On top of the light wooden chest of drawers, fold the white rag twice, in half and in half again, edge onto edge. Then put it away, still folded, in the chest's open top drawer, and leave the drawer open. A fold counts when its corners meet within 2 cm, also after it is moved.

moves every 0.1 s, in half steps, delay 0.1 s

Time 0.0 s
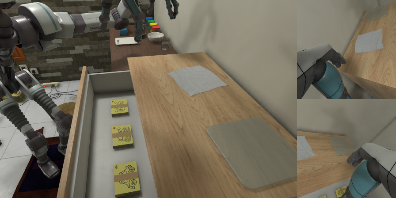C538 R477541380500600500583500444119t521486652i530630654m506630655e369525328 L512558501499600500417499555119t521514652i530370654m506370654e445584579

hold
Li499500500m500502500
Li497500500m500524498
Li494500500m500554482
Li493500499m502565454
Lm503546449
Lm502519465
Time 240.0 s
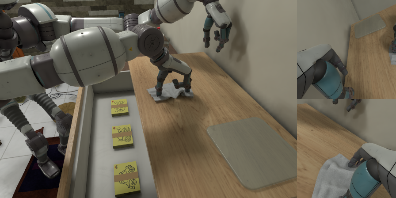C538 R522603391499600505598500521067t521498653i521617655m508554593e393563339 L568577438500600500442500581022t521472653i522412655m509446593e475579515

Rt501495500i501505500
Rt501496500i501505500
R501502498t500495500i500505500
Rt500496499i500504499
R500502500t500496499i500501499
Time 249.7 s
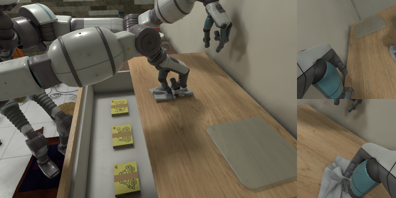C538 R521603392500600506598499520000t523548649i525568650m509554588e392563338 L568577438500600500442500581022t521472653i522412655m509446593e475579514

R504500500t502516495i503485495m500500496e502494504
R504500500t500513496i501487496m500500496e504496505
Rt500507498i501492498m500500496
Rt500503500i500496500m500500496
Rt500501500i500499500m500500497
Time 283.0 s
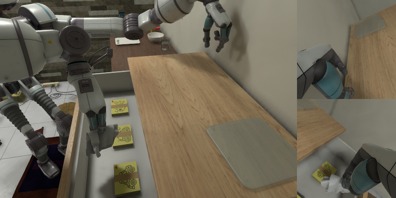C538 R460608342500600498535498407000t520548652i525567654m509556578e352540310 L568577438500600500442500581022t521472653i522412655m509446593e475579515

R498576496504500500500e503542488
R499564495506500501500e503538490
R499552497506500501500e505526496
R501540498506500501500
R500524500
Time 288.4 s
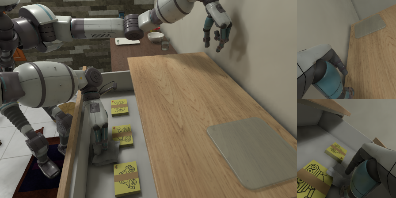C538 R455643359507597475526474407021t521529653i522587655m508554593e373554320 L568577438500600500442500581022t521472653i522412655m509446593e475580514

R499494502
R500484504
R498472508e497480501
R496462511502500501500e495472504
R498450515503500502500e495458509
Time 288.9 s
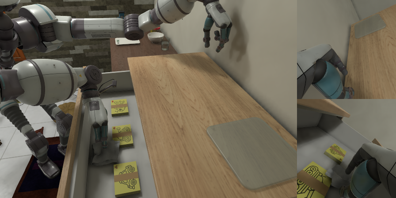C538 R454638361507597475526474407021t521529653i522587654m508554593e373551321 L568577438500600500442500581022t521472653i522412655m509446593e475579514

R499440518504500500500e494434518
R501430522504500500500e491430518
R500424523506500501500e487446511
R500422523507500504500e485460505
R503418523507500504500e488460509
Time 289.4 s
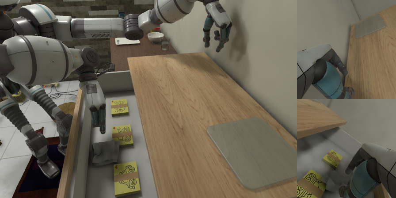C538 R454620366506598480526479406021t521529653i522587654m508554593e370536324 L568577439500600500442500581022t521472653i522412655m509446593e475579514

R503416527506500501500e488458512
R500416531506500501500e490460513
R497414533506500501500e491460515
R497414533506500501500e493462516
R497418533505500503500e493464516
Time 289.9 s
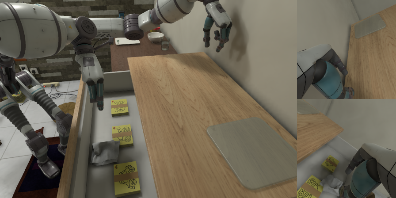C538 R454597375505599486527485405021t521529653i522587654m508554593e367525327 L568577438500600500442500581022t521472653i522412655m509446593e475580514

R497426528505500503500e494466518
R498446522505500503500e494476510
R499464513e498484508
R499484506e500494504
Re500500500
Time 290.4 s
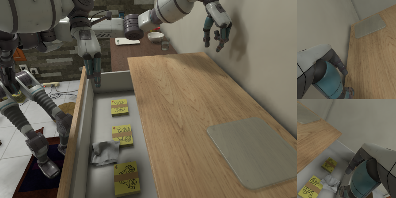C538 R453582381503599489527489404021t521529653i522587654m508554593e366519330 L568576438500600500442500581022t521472653i522412655m509446593e475580514

R500502500
hold
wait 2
Rt500498500i500502501m500500501
Rt500490502i501512503m499501514
Rt500475502i502522502m498512538
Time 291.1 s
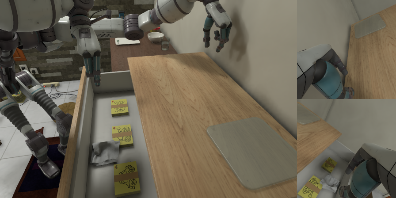C538 R453582381503599489527489404023t521528654i522589655m508554594e366519330 L568577438500600500442500581022t521472653i522412655m509446593e475580514

Rt500465499i505532499m498547555
Rt501469496i504525497m498571543
Ri505518497m499560520
Rm500532502
hold
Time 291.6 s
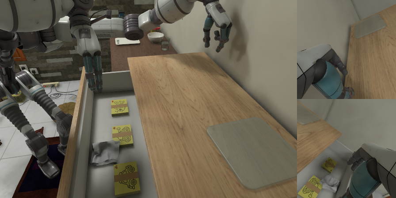C538 R453582381503599490527489404117t522488652i529627654m505625655e366519330 L568577438500600500442500581022t521472653i522412655m509446593e475579514

hold
R499514497502502501500t500499500m500501500
R499532495502502504500
R496558491503502507500e508524491
R494576487505504508500e512534488
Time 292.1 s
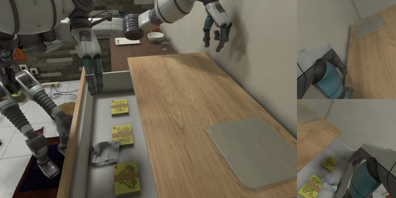C538 R452585380501600490526490404119t522486652i530629654m506630654e367521329 L568576439500600500442500581022t521472653i522412655m509446593e475579514

R493590484506504510500e515544486
R491594483507504511500e515550483
R492594486507504511500e513552482
R492592486504504509500e514548488
R494590490503504507500e515548490
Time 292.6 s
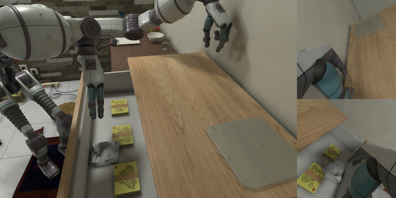C538 R450611376490599496523499403119t522486652i530629654m506630654e371536325 L568577438500600500442500581022t521472653i522412655m509446593e475580514

R494584494e514546492
R495578497e513542494
R494570499e512538495
R496556500e509532496
R498542499e509522501
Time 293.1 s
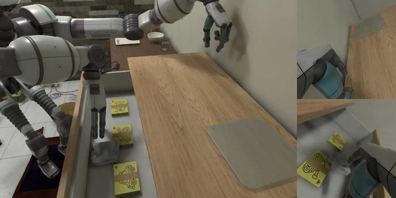C538 R448633375488599497522500402119t522486652i530629654m506630654e375546324 L568576438500600500442500581022t521472653i522412655m509446593e475579514

R500530500
R499520502
R499514502
R500510500
hold
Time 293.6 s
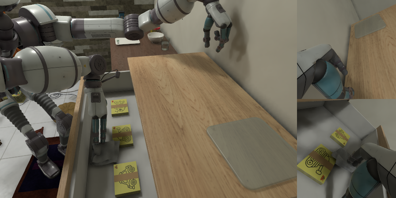C538 R448639375489599497522500402119t522486652i530629654m506630654e376550324 L568577438500600500442500581022t521472653i522412655m509446593e475580514

hold
hold
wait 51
R499504502
R501508503
R501512503
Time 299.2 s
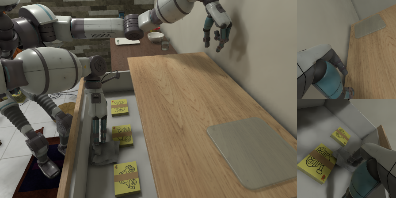C538 R448640375489599497522500402119t522486652i530629654m506630654e376550324 L568577438500600500442500581022t521472653i522412655m509446593e475580514

R501514503
R498512503
R498508503
R499504502
hold
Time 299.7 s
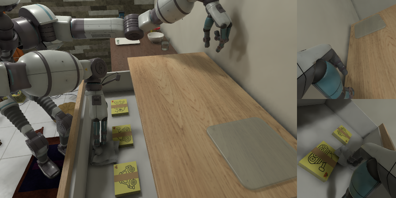C538 R448643376488599497522500402119t522486652i530629654m506630654e377552324 L568577438500600500442500581022t521472653i522412655m509446593e475580514

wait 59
R500502500
hold
R500502500
R502504501
hold
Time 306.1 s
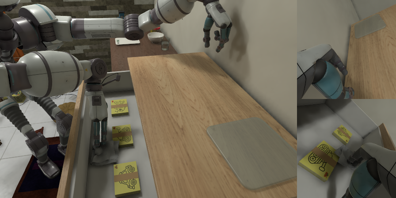C538 R448643376489599497522500402119t522486652i530629654m506630654e377552324 L568577438500600500442500581022t521472653i522412655m509446593e475580514

R499492502
R499478502
R499460502e493472503
R501446503e491456507
R500428507e490424520
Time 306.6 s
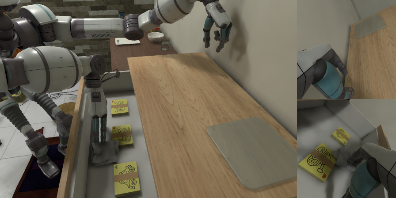C538 R448638377489599497522500402119t522486652i530629654m506630654e376549324 L568577438500600500442500581022t521472653i522412655m509446593e475580514

R502416513e490420524
R502406520e489434522
R503402523e488446516
R504400525e490448520
R501402529500500500500e491448523
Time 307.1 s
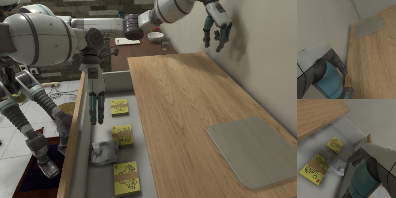C538 R449611382489599497522500402119t522486652i530629654m506630654e372529330 L568577438500600500442500581022t521472653i522412655m509446593e475579514

R498406538501500498500e493452524
R498408546500500496500e493454524
R498410546501500494500e495456527
R498414543501500494500e492456525
R497432536e494464522
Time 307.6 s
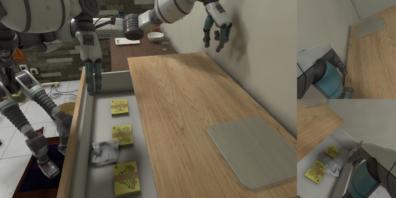C538 R448586393494600498522500402119t522486652i530629654m506630654e370516337 L568577438500600500442500581022t521472653i522412655m509446593e475579514

R497454524501500498500
R500480512501500498500
hold
hold
hold
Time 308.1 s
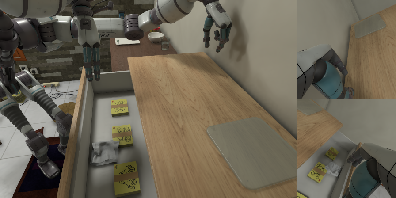C538 R448580397495600499522500402119t522486652i530629654m506630654e370513339 L568577438500600500442500581022t521472653i522412655m509446593e475580514

hold
hold
hold
hold
hold
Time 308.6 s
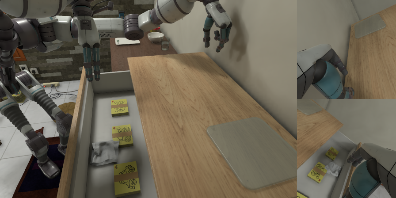C538 R448580397495600499522500402119t522486652i530629654m506630654e370513339 L568577438500600500442500581022t521472653i522412655m509446593e475579514

hold
hold
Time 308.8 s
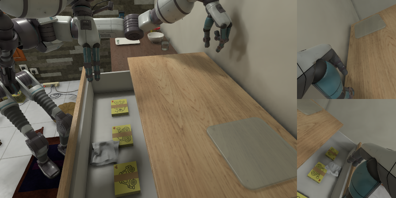C538 R448580397495600499522500402119t522486652i530629654m506630654e370513339 L568577438500600500442500581022t521472653i522412655m509446593e475579514

hold
hold
hold
hold
hold
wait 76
done
